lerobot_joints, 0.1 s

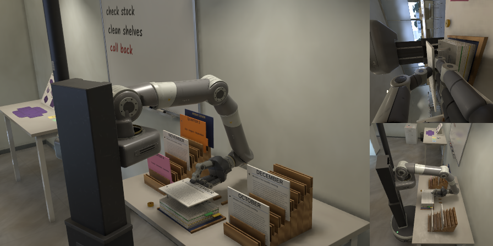R joints 17 87 11 70 -55 132 -35, 368 -47 105, -97 20 -16, 14 -13 -98, 0, tips 0 -8 174, 30 10 189, 0 14 190, -30 17 190. Torso joints 920. Base. Camera -889 -1152 861, 71 64 -28, 66 -75 -6
{"j1.pos": 17.5, "j2.pos": 86.7, "j3.pos": 10.8, "j4.pos": 70.0, "j5.pos": -55.4, "j6.pos": 132.4, "j7.pos": -34.5, "grip.pos": 0, "thumb_x.pos": 0.0, "thumb_y.pos": -8.5, "thumb_z.pos": 173.9, "index_x.pos": 30.3, "index_y.pos": 10.5, "index_z.pos": 189.3, "middle_x.pos": 0.0, "middle_y.pos": 13.6, "middle_z.pos": 189.9, "ring_x.pos": -30.3, "ring_y.pos": 16.8, "ring_z.pos": 190.0, "t1.pos": 920.2, "forward.pos": 0.0, "left.pos": 0.0, "turn_left.pos": 0.0}

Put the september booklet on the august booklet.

{"j1.pos": 17.6, "j2.pos": 86.6, "j3.pos": 11.0, "j4.pos": 70.4, "j5.pos": -54.1, "j6.pos": 130.1, "j7.pos": -32.8, "grip.pos": 0, "thumb_x.pos": 0.0, "thumb_y.pos": 2.0, "thumb_z.pos": 168.6, "index_x.pos": 30.3, "index_y.pos": 6.5, "index_z.pos": 188.4, "middle_x.pos": 0.0, "middle_y.pos": 6.8, "middle_z.pos": 188.5, "ring_x.pos": -30.3, "ring_y.pos": 11.6, "ring_z.pos": 189.3, "t1.pos": 920.3, "forward.pos": -0.1, "left.pos": 0.0, "turn_left.pos": 0.0}
